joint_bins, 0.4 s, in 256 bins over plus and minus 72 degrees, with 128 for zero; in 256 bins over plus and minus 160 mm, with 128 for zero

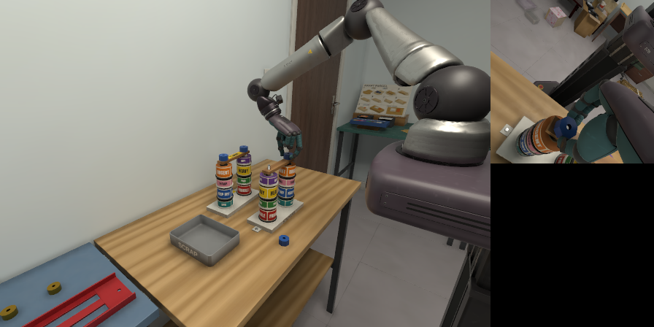R joints 41 59 46 84 140 -94 11, 458 -131 1012, -1 0 -100, -100 -8 1, 25, tips 16 24 124, 17 66 125, 4 62 125, -10 43 55, -22 42 51. Torso joints 816. Base. Camera 61 599 1283, 59 -73 -35, -78 -63 0

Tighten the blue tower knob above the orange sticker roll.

128 128 128 128 128 128 129 106 127 123 128 132 133 128 129 136 129 128 127 131 128 126 132 128 128 128 128
